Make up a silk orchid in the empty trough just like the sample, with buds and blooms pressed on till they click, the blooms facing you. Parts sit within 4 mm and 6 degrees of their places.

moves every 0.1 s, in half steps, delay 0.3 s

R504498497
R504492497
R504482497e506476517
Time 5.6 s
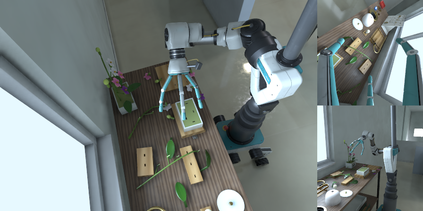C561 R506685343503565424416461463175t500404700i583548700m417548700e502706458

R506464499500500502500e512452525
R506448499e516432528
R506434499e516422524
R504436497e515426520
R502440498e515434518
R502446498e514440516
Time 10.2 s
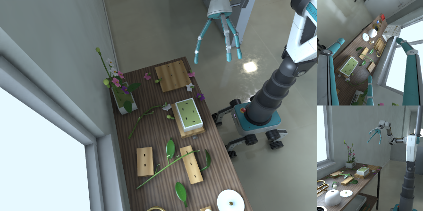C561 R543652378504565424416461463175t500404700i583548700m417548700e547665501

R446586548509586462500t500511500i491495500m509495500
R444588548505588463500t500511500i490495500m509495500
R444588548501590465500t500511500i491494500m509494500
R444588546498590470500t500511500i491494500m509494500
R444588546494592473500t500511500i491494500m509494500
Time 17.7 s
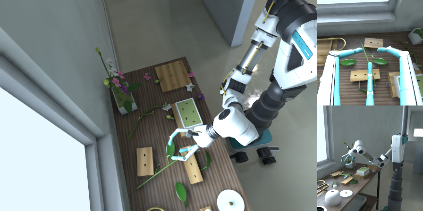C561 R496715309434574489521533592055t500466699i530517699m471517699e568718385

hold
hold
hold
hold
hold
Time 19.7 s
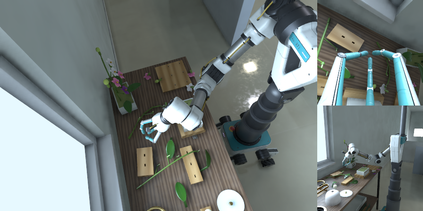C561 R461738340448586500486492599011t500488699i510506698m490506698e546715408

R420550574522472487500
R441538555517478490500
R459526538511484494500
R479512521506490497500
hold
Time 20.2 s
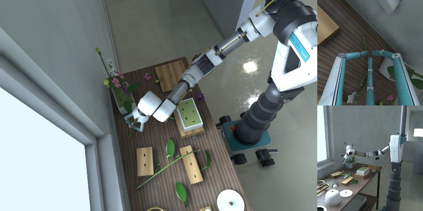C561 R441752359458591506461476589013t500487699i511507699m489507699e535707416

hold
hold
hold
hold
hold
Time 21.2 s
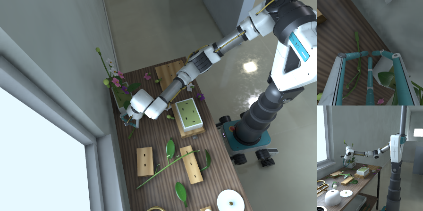C561 R435756365460591508453473584013t500487699i511507699m489507699e533704418

hold
hold
hold
hold
hold
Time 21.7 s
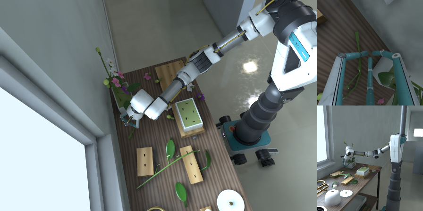C561 R435756364460591508453473584013t500487699i511507699m489507699e533704417

R502516498
R502536498
R504546497502500500500
R504542497
R508532497
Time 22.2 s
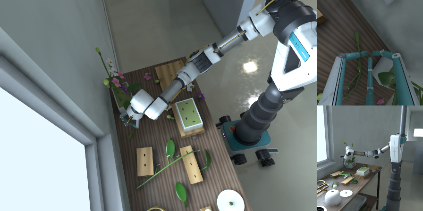C561 R435756364460591508453473584013t500487699i511507699m489507699e533704417

R510522497
R515512494
R521506491e505508505
R528500486e507510507
R534500485e509512507
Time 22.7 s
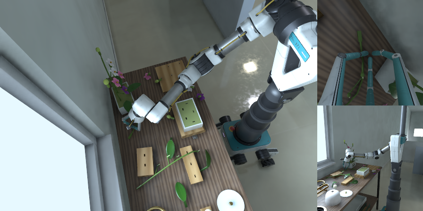C561 R436765364461592508453472584013t500487699i511507699m489507699e535706416

R538500483
R540500482
R542498480t500498501
R544498480
R546498479
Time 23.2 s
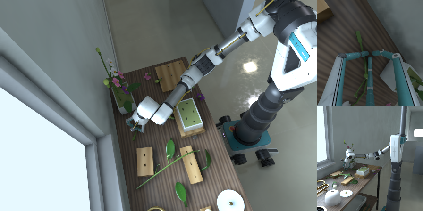C561 R441765362460591508453472584013t500488699i511507699m489507699e537709417

R546498479
R544498480
R544498480
R544498480
R544498480
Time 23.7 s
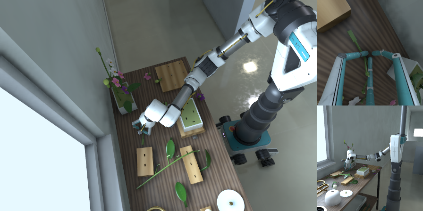C561 R450766358460591508453472584014t500487700i511507699m489507699e541713417

R544498480e512512498
R542498480t500500499e510510499
R536496483
R528494486
R517486492
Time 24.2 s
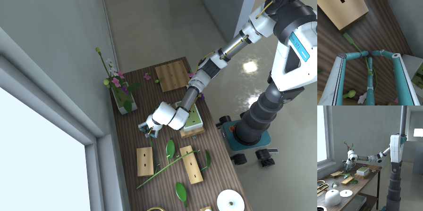C561 R459766353460591508453472584014t500486700i511507699m489507699e544717417

R509476495t500500501
R502462500
R496450501
R494446503
R496446501
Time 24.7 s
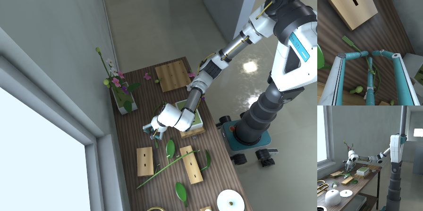C561 R464764351460591508453472584014t500486699i511507699m489507699e546718416

R500456500
R502466498
R502480498
hold
Rm500499500
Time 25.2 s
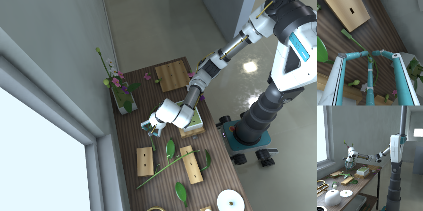C561 R463754352460591508453472584014t500486700i511507699m488507700e543715415

hold
hold
hold
hold
hold
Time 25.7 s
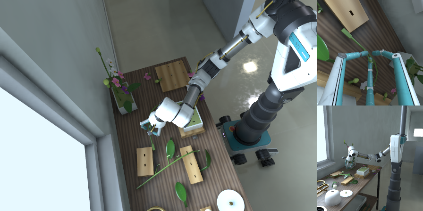C561 R463752351461591508453472584014t500486700i511507699m488507700e543715415

hold
hold
Rm501500500
hold
hold
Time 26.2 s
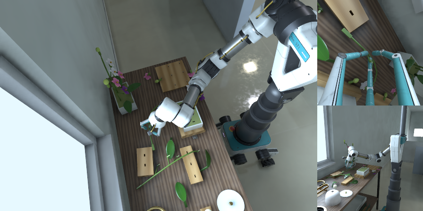C561 R463752351460591508453472584014t500486700i511507699m488506700e543715415

hold
hold
R502488498m501500499
R501482496e490490499
R499478492
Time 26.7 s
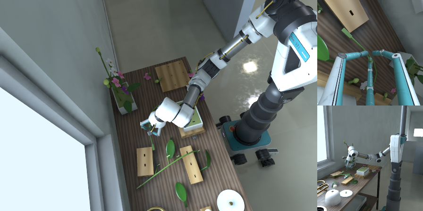C561 R463752351461591508453472584014t500486700i511507699m488507700e543715415

R495482491
R490486487
R488490486
R488494484
R488498484
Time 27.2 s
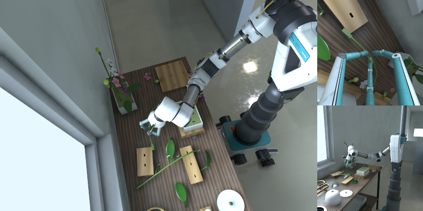C561 R462749351461591508453472584014t500486700i511507699m489507699e541713414

R490500485
R490504487m500500501
R495508491
R497512494
R499514496
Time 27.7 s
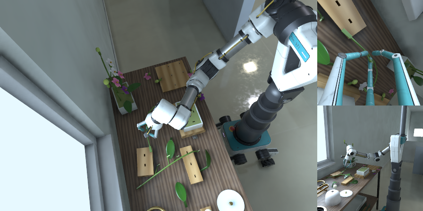C561 R459749348461592509453472584014t500486700i511507699m489507699e540711411

R502512498
R502510498
R502506500m501500499
hold
R502500500m501499499
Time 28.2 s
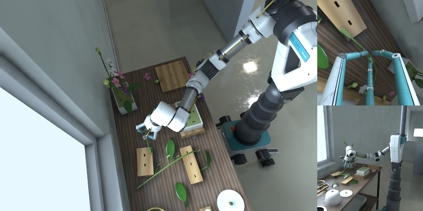C561 R458751347461592508453472584014t500486700i511507699m488507700e540711410

Rt500500499
hold
hold
hold
Rm502499499
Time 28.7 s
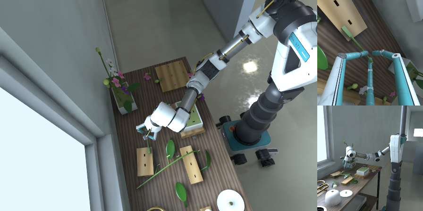C561 R458753347460591508453472584014t500486700i511507699m488507700e540711410

hold
hold
Ri499499499
Rt500505499i493495498m507496498
Rt500510497i487492495m513492495
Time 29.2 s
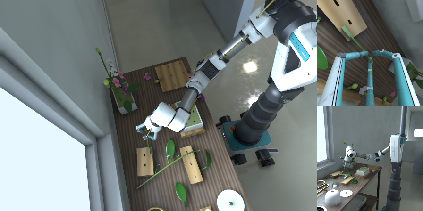C561 R458753347461591508453472584014t500486699i511507699m488507699e540711410

Rt500508497i490494496m511493495
R502500500t500494500i505503500m498501499
R502502500t500481502i520512503m484509501
R502504500t500478502i524514503m479512502
Rt500484501i518511502
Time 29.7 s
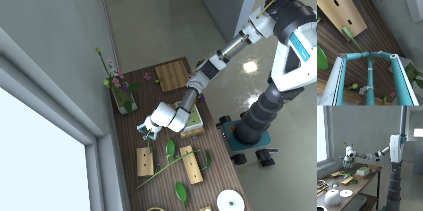C561 R458753347460591508453472584001t500491697i503501696m493504698e540711410

R504500497
R504500497
hold
hold
hold
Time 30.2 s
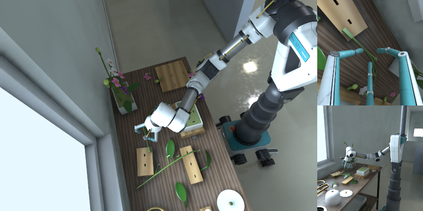C561 R458753347461591508453472584051t500468699i527516699m472516699e541711410

hold
hold
hold
hold
hold
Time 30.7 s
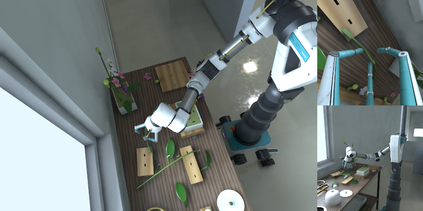C561 R458754347461591508453472584052t500468699i527516699m472516699e541711410

R512472498
R524452501498502500500t500502500i498499500m502499500
R533446518487504496500t500508500i493496500m507496500e502510528
R538460543475506491500t500511500i490494500m510494500
R539480575461508483500t500511500i490494500m510494500
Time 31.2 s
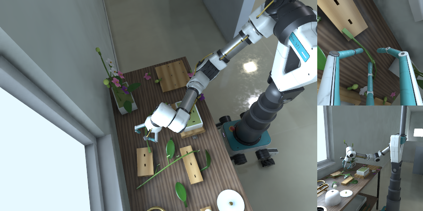C561 R458753347461592508453472584052t500468699i527516699m472516699e541711410

R540498599449512479500t500505499i493496498m507496498
R543510619441514472500t500520493i475485490m525485490
R543520631437516469500t500501500i499499500m501499500e578564610
R541524636436516463500t500513496i485491494m516491494e579552604
R542528638438514460500t500491504i511507505m490507505e572536611
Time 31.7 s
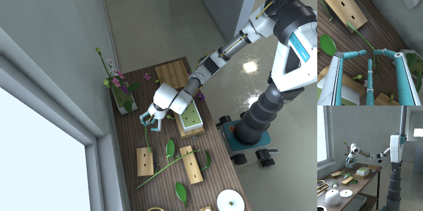C561 R466746356468594491456493590025t500480699i516509699m483510699e546719422

R541528636439512456500e559516633
R541528634441512456500i510507504e552500636
R539524622445510455500e541492619
R535520604452508460500e532484600
R527514577463504469500e520484572
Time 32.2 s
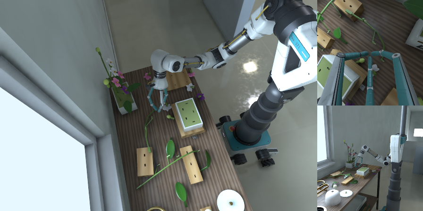C561 R476752381489586451471545585016t500484699i512506698m488507698e562729446

R520508554475502477500
R512504529
hold
R504498501500500498500
hold
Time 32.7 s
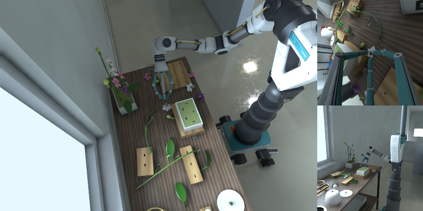C561 R484755402507566425493575565023t500482699i515509699m485509700e569727466

hold
hold
hold
hold
hold
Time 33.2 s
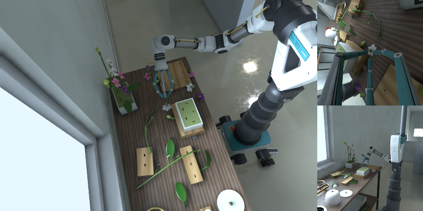C561 R485755403508565424494576564023t500482699i515509699m485509700e569727467

hold
hold
R504510487498496500500
R505520475498492500500
R505528465498490500500
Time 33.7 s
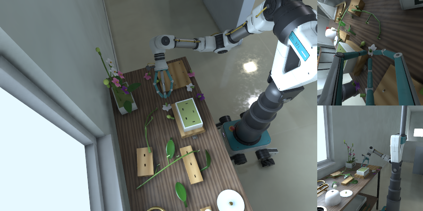C561 R485755402508565424494576564023t500482699i515509699m485509700e569727467

R503526465498492502500
R506524469
R504518473
R505514479
R504508483
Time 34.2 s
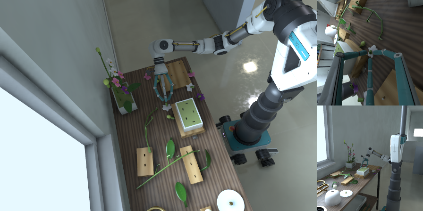C561 R485759398512564424491577563023t500482699i515509699m485509700e568727464

R503504492
hold
hold
R502498498t500502500i498499500m503498500
Rt500505500i496498500m505497500
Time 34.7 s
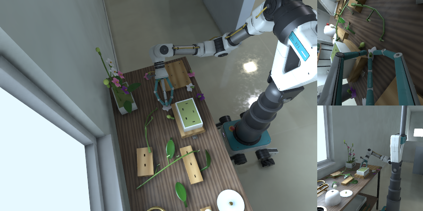C561 R486763394512564424490577563023t500482699i515509699m485509700e568728462

hold
Rt500505500i496498500m505497500
Rt500505500i496498500m505497500
Ri496498500m505497500
Rt500505500i500499500m501500500
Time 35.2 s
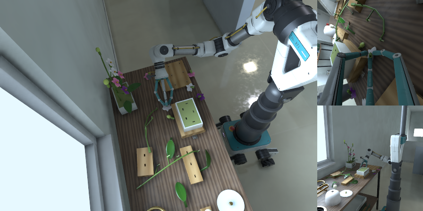C561 R485763394512564424490577563014t500486699i512507699m489506700e568729462

Rt500503499i495497498m506497498
R502494500t500503498i494496497m507497497
R494480503m507496497
R485464506
R477450507i495498498m505498498
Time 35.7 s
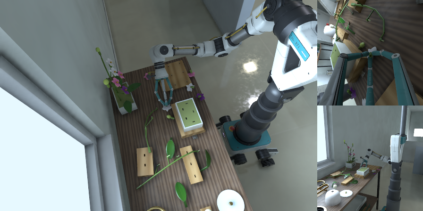C561 R485763394512564424490577563008t500491700i511507700m492505700e568728462

R475448508
R479456507
R485466506
R492478503
hold
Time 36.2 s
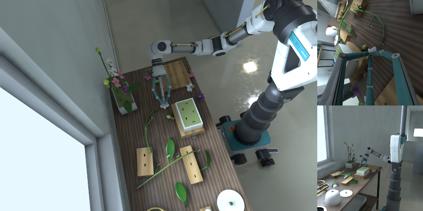C561 R482756395512564424490577563007t500490699i510506699m492504700e564726462

hold
hold
hold
R520486527508492531500
R538476555517486564500
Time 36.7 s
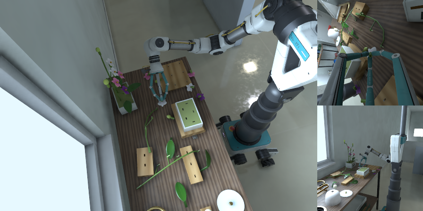C561 R480752396512564424490577563007t500490699i510506699m492504700e561724462

R553466577526480587500
R560462582533476592500
R558464583539472591500e627500583
R556466581545470587500e630492575
R556472581552470584500
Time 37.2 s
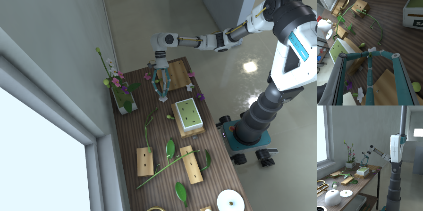C561 R483750404497571430465565567007t500490699i510506699m492504700e572727471

R556478581558470579500
R554490581563470576500
R552502582569470571500
R552514580574470564500
R550522580579472559500
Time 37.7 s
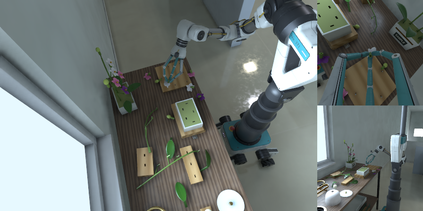C561 R492745424461578451427505568007t500490699i510506699m492504700e600725487

R548528580583476555500
R545530578584480551500i495496499m506499498
R542530569579484541500
R536530555567486533500
R526532539551490521500
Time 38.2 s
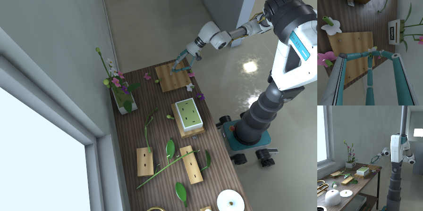C561 R501747443432571480428441536007t500490699i510506699m492504700e631719491

R516532526534494513500t500502500i494498498m505498498
R508528513519498507500
R503524506
R502518502
R500512500
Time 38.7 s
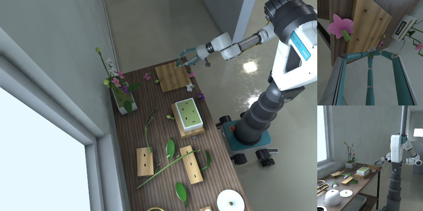C561 R507754456418558502442418496007t500490699i511505700m493504699e651717482

R500508498
hold
hold
hold
hold
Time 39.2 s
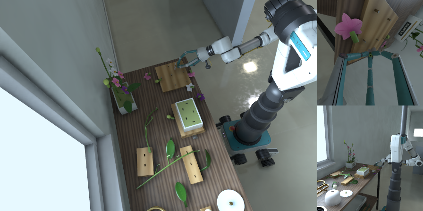C561 R507758458417556504444418493007t500490699i510506700m493504699e654718479

hold
hold
R498498498
hold
Rt500503499i493497497m504497498
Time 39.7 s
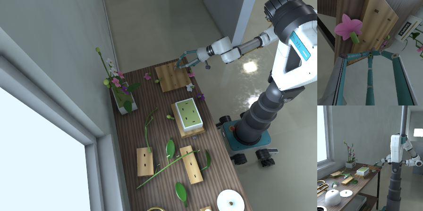C561 R507758457417556504444418494007t500490699i510506700m493504699e653718479

hold
hold
Rt500501499i498499499m503499499
Rt500501500i501500500m501501500
Rt500499500i502500500m500501500
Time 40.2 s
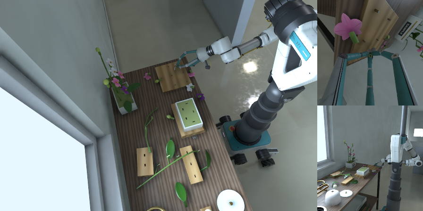C561 R507758457417556504444418494007t500490699i509506699m492503699e653718479

Rt500498500i502501500m499501500
Rt500497500i502501500m498501500
Rt500497500i502501500m497502500
Rt500494500i504503500m493504500
Ri503502500m494504500
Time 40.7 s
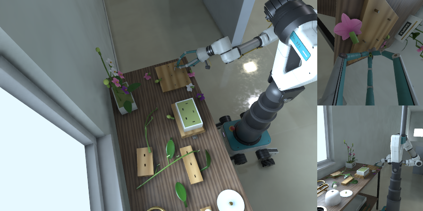C561 R507758457417556504444418494010t500489699i511507699m491504700e653718479

hold
hold
R510490497
R530478496
R548466495e544466508
